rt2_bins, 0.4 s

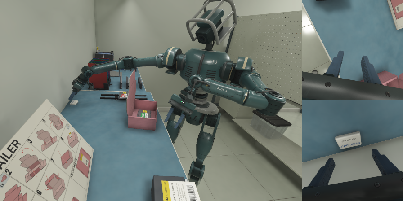R 449 -759 63, 30 -41 -86, 81 58 1, 84. L 495 0 163, 41 -22 -89, 4 -97 26, 40. Base. Camera 1077 189 532, -81 -42 -41, -50 86 9

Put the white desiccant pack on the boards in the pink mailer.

0 127 128 120 128 129 127 59 128 128 128 128 128 128 162 128 128 128
